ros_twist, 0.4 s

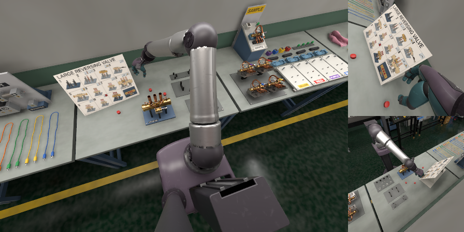R 681 156 190, 1 1 -100, 69 72 2, 38, tips 15 20 125, 24 73 125, 6 73 125, -10 40 66, -22 39 60. Base. Camera 4 135 822, 44 -14 -89, -30 -95 0

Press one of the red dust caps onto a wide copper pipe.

twist: {linear: {x: 0.006, y: -0.066, z: -0.225}, angular: {x: -0.01, y: 0.01, z: 0.07}}
gripper: {position: 0.038}
thumb: {thumb_x: 0.000, thumb_y: 0.000, thumb_z: 0.000}
index: {index_x: 0.000, index_y: 0.000, index_z: 0.000}
middle: {middle_x: 0.000, middle_y: 0.000, middle_z: 0.000}
ring: {ring_x: 0.000, ring_y: 0.000, ring_z: 0.000}
little: {little_x: 0.000, little_y: 0.000, little_z: 0.000}
cmd_vel: {linear: {x: 0.000, y: 0.000}, angular: {z: 0.000}}
